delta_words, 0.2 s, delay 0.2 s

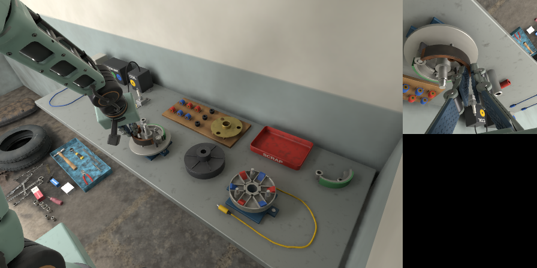R -274 498 579, -14 87 48, -96 0 -28, 6. Camera 588, -7 68 73, 99 10 0

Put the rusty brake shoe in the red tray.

R right 31 up 56 near 3 cw 2 close 6
